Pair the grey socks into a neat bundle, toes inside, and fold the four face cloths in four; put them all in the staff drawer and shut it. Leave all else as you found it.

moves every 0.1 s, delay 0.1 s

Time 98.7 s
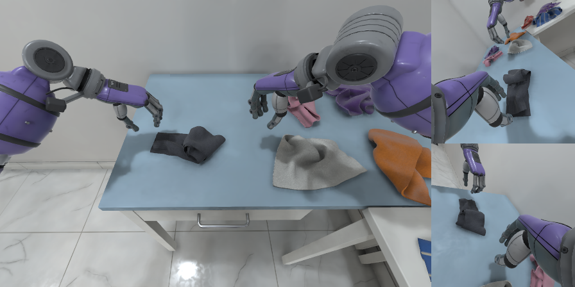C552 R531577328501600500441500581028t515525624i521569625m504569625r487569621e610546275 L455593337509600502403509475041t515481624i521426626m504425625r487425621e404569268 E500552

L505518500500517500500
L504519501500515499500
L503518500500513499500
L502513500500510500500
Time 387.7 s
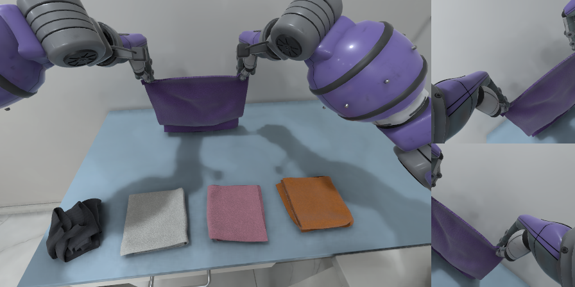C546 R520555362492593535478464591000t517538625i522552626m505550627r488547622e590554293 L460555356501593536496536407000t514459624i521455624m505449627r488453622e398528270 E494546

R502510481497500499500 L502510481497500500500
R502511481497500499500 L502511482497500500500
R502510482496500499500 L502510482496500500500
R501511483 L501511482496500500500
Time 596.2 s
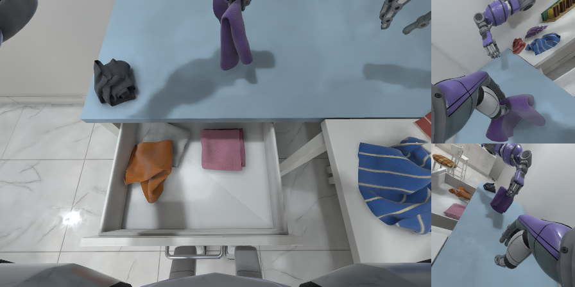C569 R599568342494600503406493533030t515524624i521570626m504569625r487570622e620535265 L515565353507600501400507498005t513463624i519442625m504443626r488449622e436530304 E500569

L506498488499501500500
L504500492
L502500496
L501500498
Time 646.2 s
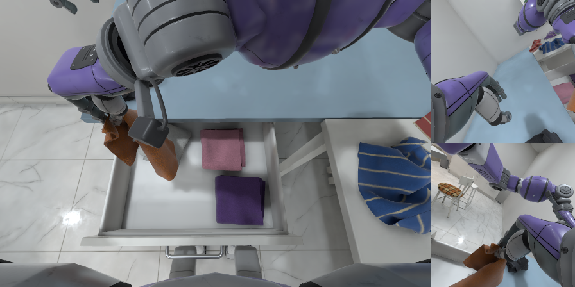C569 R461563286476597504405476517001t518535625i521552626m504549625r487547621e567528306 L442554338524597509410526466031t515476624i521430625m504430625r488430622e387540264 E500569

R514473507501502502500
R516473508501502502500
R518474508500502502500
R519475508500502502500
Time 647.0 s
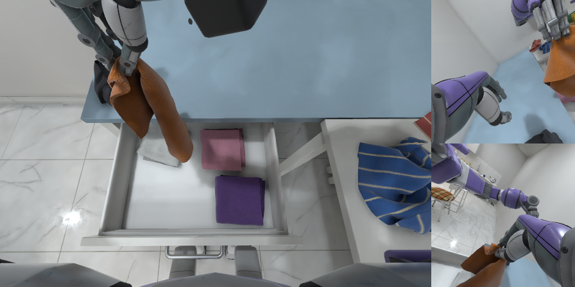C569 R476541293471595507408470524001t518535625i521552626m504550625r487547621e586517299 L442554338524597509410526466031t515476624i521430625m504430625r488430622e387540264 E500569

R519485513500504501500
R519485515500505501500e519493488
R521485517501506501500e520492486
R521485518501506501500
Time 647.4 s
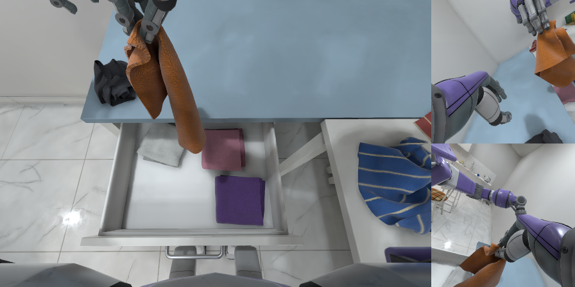C569 R484534300470595510410468529001t518535625i521552626m504550625r487547621e595514294 L442554338524597509410526466031t515476624i521430625m504430625r488430622e387540264 E500569

R521486520501506502500
R521488522500506502500
R521489522500506501500
R520491522501506501500
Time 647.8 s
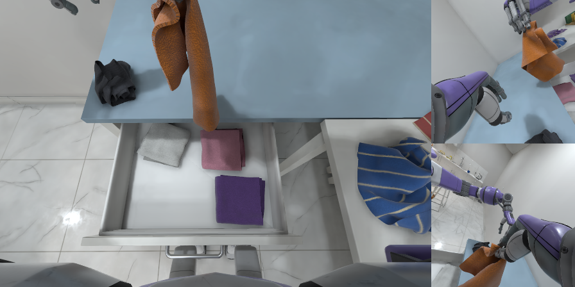C569 R493529309468594514414465537001t518535625i521552626m504550625r487547621e601515289 L442554338524597509410526466031t515476624i521430625m504430625r488430622e387541264 E500569

R519492523501506501500
R518494524501506501500
R517497524501506501500
R516499524501507502500
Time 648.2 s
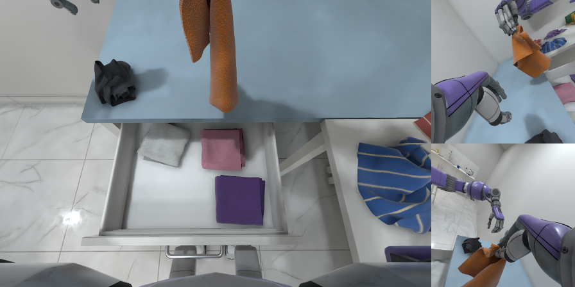C569 R501526319468593518418464544001t517535625i521552626m504550625r487547621e606516285 L442554338524597509410526466031t515476624i521430625m504430625r488430622e387541264 E500569

R515499524501507502500
R514499525501508501500
R513500526501508501500e503499497
R513501526501508501500
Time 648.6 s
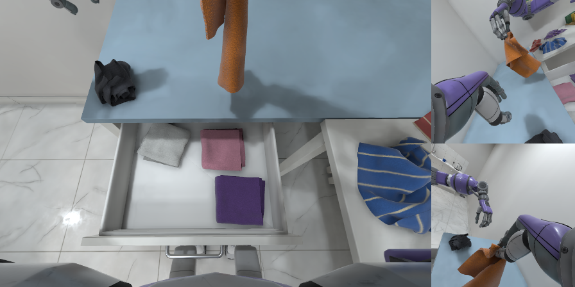C569 R507526330468592522424461553001t517535625i521552626m504550626r487547621e607518283 L442554338524597509410526466031t515476624i521430625m504430625r488430622e387541264 E500569

R513500526502508501500
R512500528502508501500
R510500526501507501500
R508500522501506501500
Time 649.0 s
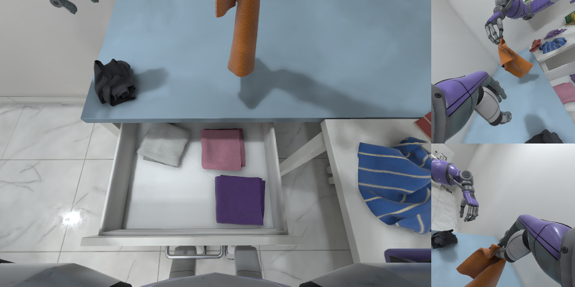C569 R513525342469591527431459560001t517535625i521552626m504551626r487547621e607518284 L442554338524597509410526466031t515476624i521430625m504430625r488430622e387540264 E500569

R506500518501504501500
R503500512501503500500
R502500506
hold
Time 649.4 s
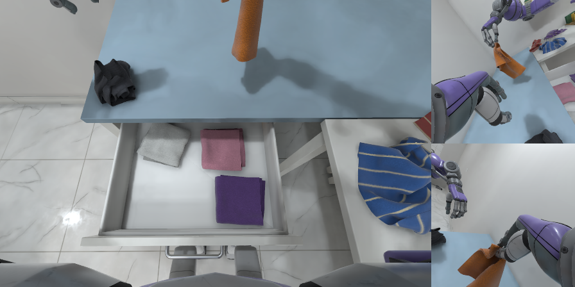C569 R515525349470591530435458564001t517535625i521552626m504551626r487547621e606519285 L442554338524597509410526466031t515476624i521430625m504430625r488430622e387540264 E500569

hold
hold
E500494
E500474
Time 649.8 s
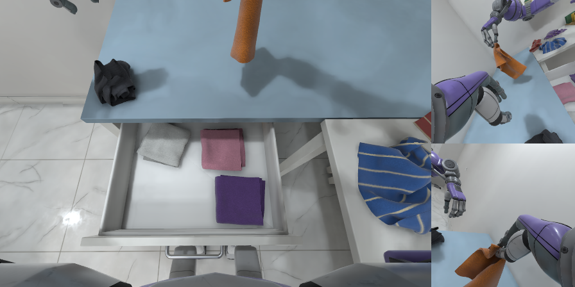C569 R515525349471591530435458564001t517535625i521552626m504551626r487547621e606519285 L442554338524597509410526466031t515476624i521430625m504430625r488430622e387540264 E500569

E500445
E500422
E500418
E500438
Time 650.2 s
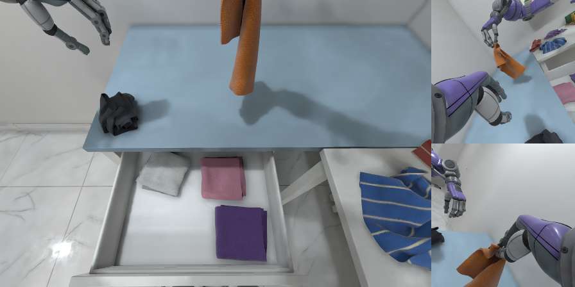C556 R515529345470591530435458563001t517535625i521552626m504551626r487547621e606523282 L442558335524597509410526466031t515476624i521430625m504430625r488430622e387544260 E500555

hold
hold
hold
hold
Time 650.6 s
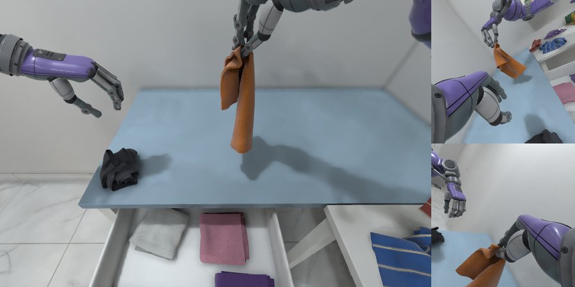C546 R515532343470591530435458563001t517535625i521552626m504551626r487547621e606526280 L442561333524597509410526466031t515476624i521430625m504430625r488430622e387548258 E500546

hold
hold
hold
hold
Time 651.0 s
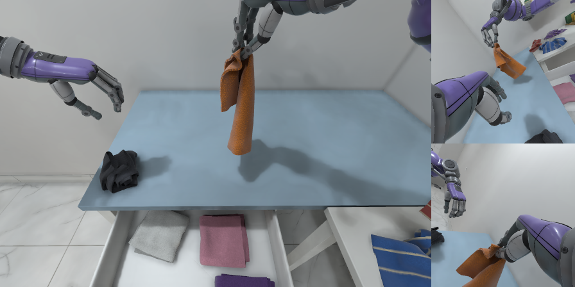C546 R515533343470591530435458563001t517535625i521552626m504551626r487547621e606526280 L442561333524597509410526466031t515476624i521430625m504430625r488430622e387548258 E500546

hold
hold
hold
hold
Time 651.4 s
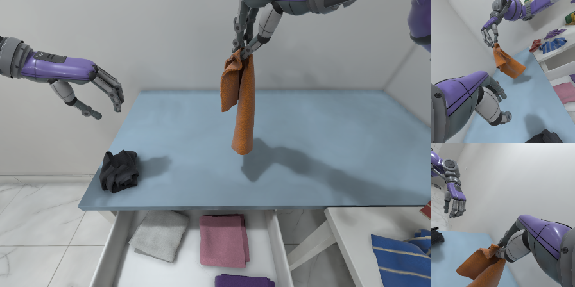C546 R515533343470591530435458563001t517535625i521552626m504551626r487547621e606526280 L442561333524597509410526466031t515476624i521430625m504430625r488430622e387548258 E500546

hold
hold
hold
hold
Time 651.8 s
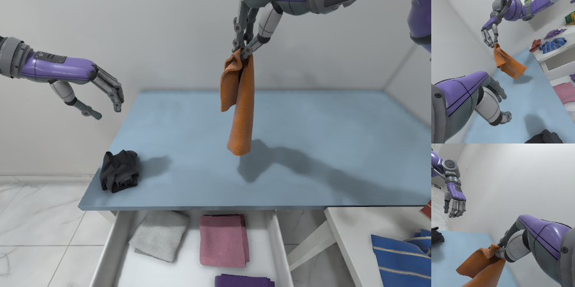C546 R515533343470591530435458563001t517535625i521552626m504551626r487547621e606526280 L442561333524597509410526466031t515476624i521430625m504430625r488430622e387548258 E500546

hold
hold
hold
hold
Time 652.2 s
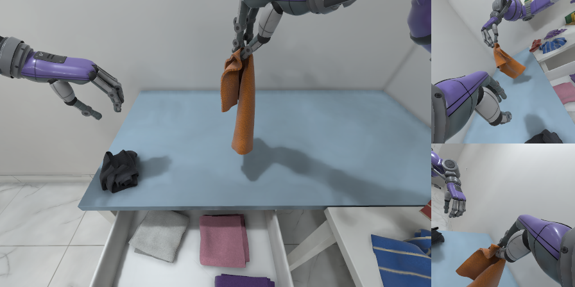C546 R515533343470591530435458563001t517535625i521552626m504551626r487547621e606526280 L442561333524597509410526466031t515476624i521430625m504430625r488430622e387548258 E500546

hold
hold
hold
hold
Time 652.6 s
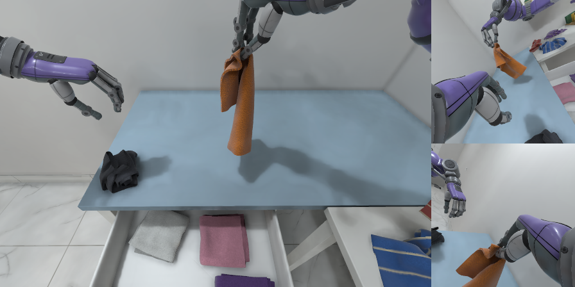C546 R515533343470591530435458563001t517535625i521552626m504551626r487547621e606526280 L442561333524597509410526466031t515476624i521430625m504430625r488430622e387548258 E500546

hold
hold
hold
hold
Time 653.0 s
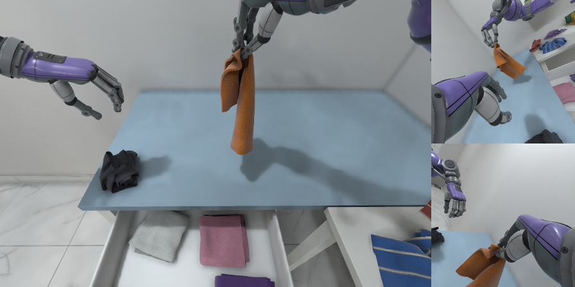C546 R515533343470591530435458563001t517535625i521552626m504551626r487547621e606526280 L442561333524597509410526466031t515476624i521430625m504430625r488430622e387548258 E500546

hold
hold
hold
hold
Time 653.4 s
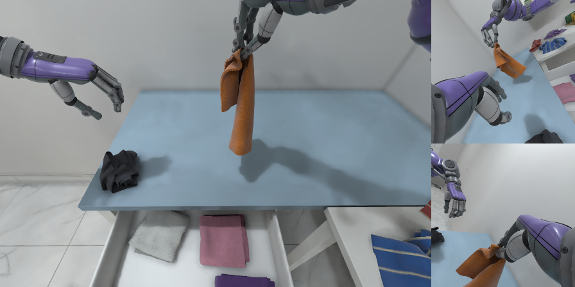C546 R515533343470591530435458563001t517535625i521552626m504551626r487547621e606526280 L442561333524597509410526466031t515476624i521430625m504430625r488430622e387548258 E500546

hold
R500500502 L501500500499498498500t500498500i500503500m500503500r500504500
R500499504 L503500500498496497500t500496500i500504500m500504500r500506500
R501500506 L505500501497494495500i500504500m500504500
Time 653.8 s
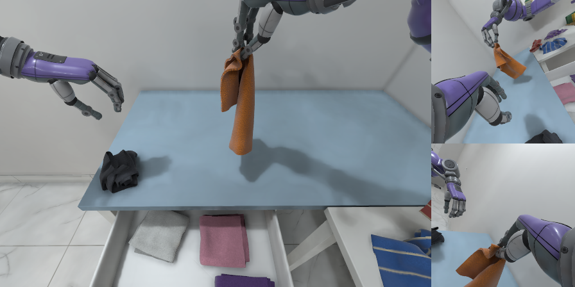C546 R515533344470591530435458563001t517535625i521552626m504551626r487547621e606526280 L442561333526596509411527464028t515475624i521432625m504432625r488432622e387548257 E500546

R502500508 L507500501496492493500t500497500i500504500m500504500
R502500509 L508500501495490491500t500497500
R502500510 L509500501494489489500t500495499i500503499m500501500
R502500510 L510500501494489489500t500500501i500501500m500501500
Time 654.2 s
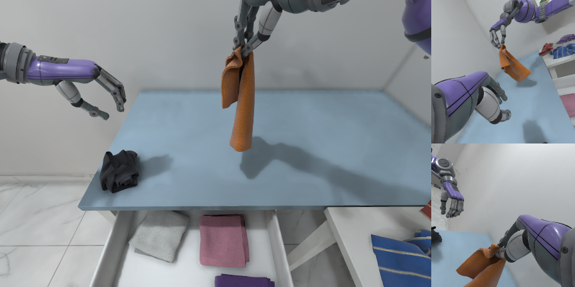C546 R515532347470591530435458563001t517535625i521552626m504551626r487547621e605526281 L446561333535593507420534451020t515471624i521436625m504436625r488436622e386549254 E500546

R502500511 L510500502494488489500t500498500i500502500
R502499510 L511499502494488489500t501491498i500505499m500503499
R502500509e497496502 L511500502494489490500t500499500i500499500m500500501
R502500509 L511500502494489490500t500502501m500499501
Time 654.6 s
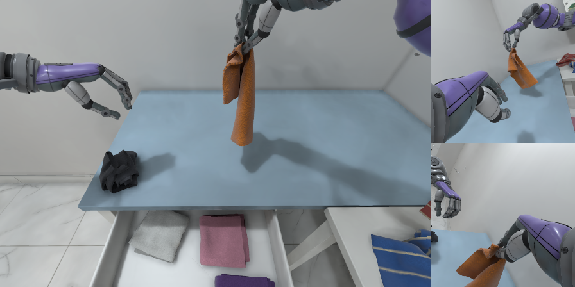C546 R516533352470591530435458563001t517535625i521552626m504551626r487547621e603526283 L451561334549587506436541435011t516465623i521440624m504438625r488436622e385550251 E500546

R501500509 L511500502494488489500
R502501509 L511501502494488489500
R502499509 L512499502494488489500
R502500508 L512499502494488490500
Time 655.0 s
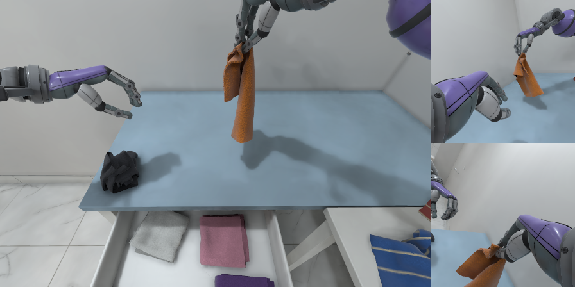C546 R517533356470591530435458563001t517535625i521552626m504551626r487547621e602527284 L456561335561579508456543421018t515469625i521437625m504436626r488436622e383550248 E500546

R501500508 L512500502494489490500
R501500507 L513500503494489489500
R501500507 L513500503493488489500
R502500507 L512499502494488489500
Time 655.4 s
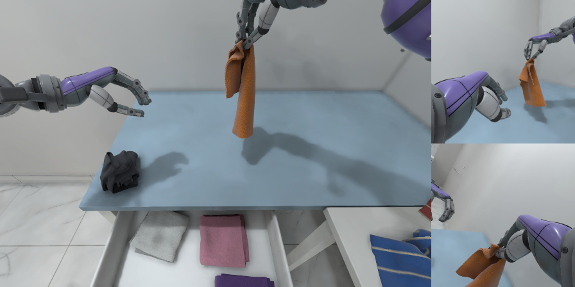C546 R517533359470591530435458563001t517535625i521552626m504551626r487547621e600527285 L462561337571569513477540411018t515469625i521437625m504436626r488436622e383549247 E500546

R502500506 L513499502494488489500
R501500506 L514499502494488490500
R501500505 L514499502493488489500
R501500505 L514500502493488489500
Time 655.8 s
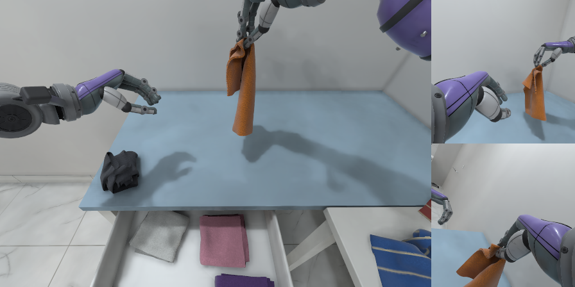C546 R518533362470591530435458563001t517535625i521552626m504551626r487547621e599527286 L468560338578559520499534406018t515469625i521436625m504436626r488436622e384551248 E500546

R501500505 L514499503494488489500
R501500505 L514498503494488489500e511524509
R501500505 L513498503494488490500e513526509
R501499505 L514497503494488490500e517530510
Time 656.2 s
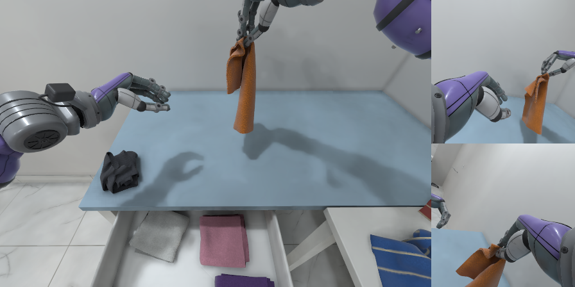C546 R518533364470591530435458563001t517535625i521552626m504551626r487547621e598527287 L474559339583548529520523405018t515469625i521436625m504436626r488436622e388561251 E500546

R501498505 L514497503494488489500e521530511
R501500504 L515498503494488489500
R501500504 L515498504494488490500
R501500504 L516498504494488490500
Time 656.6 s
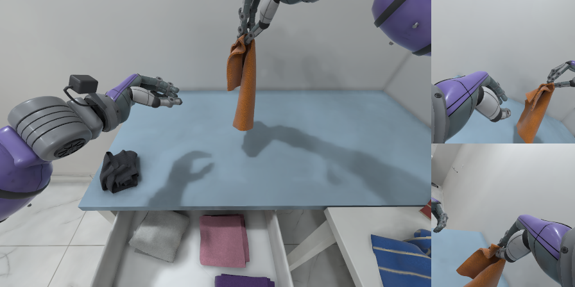C546 R519533366470591530435458563001t517535625i521552626m504551626r487547621e597527288 L480557341583538540540510409018t515469625i521436625m504436626r488436622e398574256 E500546

R501500504 L517498504494488489500
R501500503 L518498504494489489500
R501500503 L518498505494489490500
R500500503 L519498506494488490500e538516519
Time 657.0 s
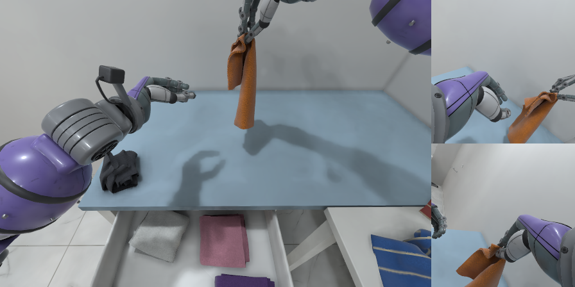C546 R519533368470591530435458563001t517535625i521552626m504551626r487547621e596527288 L488556343581529551555494417018t515469625i521436625m504436626r488436622e413584263 E500546

R500501502 L520499507493488489500e540513519
R500500501 L520499508494488489500e541511517
L520499509494489490500
L520502510496493494500
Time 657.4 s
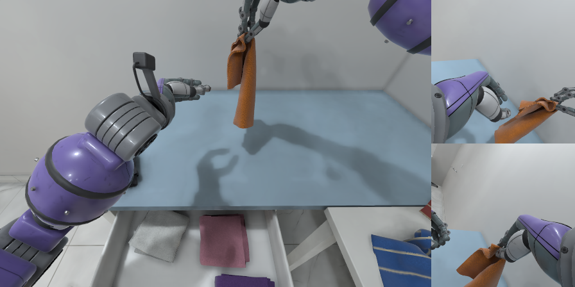C546 R519532368470591530435458563001t517535625i521552626m504551626r487547621e596527289 L496555347575521563567477429018t515469625i521436625m504436626r488436622e430589271 E500546

L518503512499497498500
R500500500 L514504512
L510503510
L505501505500500500500
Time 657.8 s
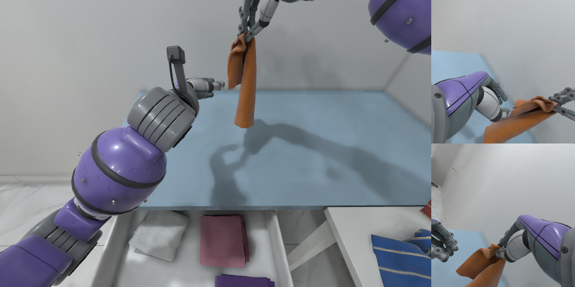C546 R519532368470591530435458563001t517535625i521552626m504551626r487547621e596527289 L503556352572520566569473433018t515469625i521436625m504436626r488436622e438589274 E500546

L502500501
hold
hold
L501500501
L503500502
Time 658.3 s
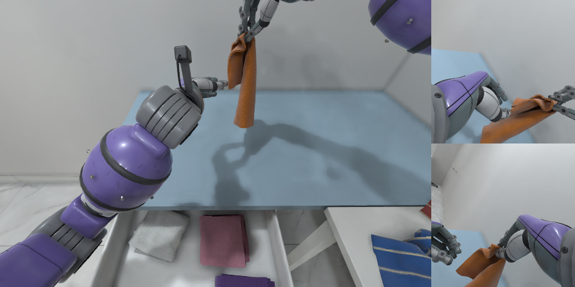C546 R519532368470591530435458563001t517535625i521552626m504551626r487547621e596527289 L504556353572520566569473433018t515469625i521436625m504436626r488436622e438589274 E500546

L505501502
L506501502
L507500503
L508500505e505497504
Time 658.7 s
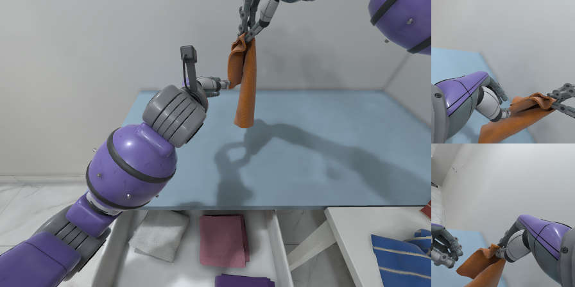C546 R519532368470591530435458563001t517535625i521552626m504551626r487547621e596527289 L506556354572520566569473433018t515469625i521436625m504436626r488436622e441589275 E500546

L507501505e504497504
L507501505e505498504
L507502506
L507502506
